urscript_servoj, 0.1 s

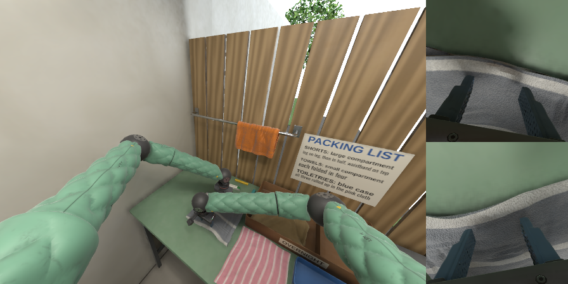R joints 69 8 -102 95 -125 82 -67, 645 187 43, 19 -7 -98, 34 94 0, 58. L joints 86 28 -121 86 -92 57 -140, 816 125 43, 0 0 -100, -34 -94 0, 58. Torso joints 832. Base. Camera 156 26 821, 86 22 -46, 25 -97 0
servoj([1.2002, 0.1442, -1.7887, 1.6519, -2.1738, 1.4235, -1.1613]) # right
rq_move(120) # right
servoj([1.5048, 0.4857, -2.1074, 1.5028, -1.6034, 0.9965, -2.4423]) # left
rq_move(120) # left
set_torso([0.832])
set_base([0.000, 0.000, 0.0000])

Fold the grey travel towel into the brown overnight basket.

servoj([1.1843, 0.1418, -1.8039, 1.6334, -2.1975, 1.4021, -1.1601]) # right
servoj([1.4813, 0.4731, -2.1106, 1.4764, -1.6194, 0.9787, -2.4521]) # left
set_base([0.000, 0.000, -0.0003])
